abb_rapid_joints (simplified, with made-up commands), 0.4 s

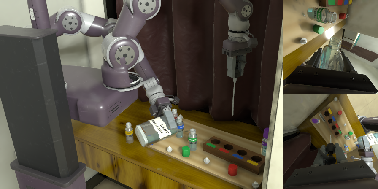R joints 44 29 8 98 0 46 -99, 359 -483 340, -1 1 -100, -81 58 1, 30. L joints -49 67 32 58 -99 -56 -57, 226 -278 127, -56 -61 -56, -31 -48 82, 56. Torso joints 823. Base. Camera -734 -704 770, 79 44 -42, 46 -88 -6
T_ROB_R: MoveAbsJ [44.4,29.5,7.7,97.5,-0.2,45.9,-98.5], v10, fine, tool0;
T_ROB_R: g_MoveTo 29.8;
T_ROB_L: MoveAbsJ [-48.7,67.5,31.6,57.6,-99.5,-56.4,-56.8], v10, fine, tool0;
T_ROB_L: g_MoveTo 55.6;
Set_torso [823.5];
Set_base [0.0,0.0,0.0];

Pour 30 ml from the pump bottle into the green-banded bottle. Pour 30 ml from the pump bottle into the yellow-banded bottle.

T_ROB_R: g_MoveTo 23.9;
T_ROB_L: MoveAbsJ [-45.3,61.8,37.4,64.0,-98.8,-56.7,-64.6], v150, fine, tool0;
T_ROB_L: g_MoveTo 46.3;
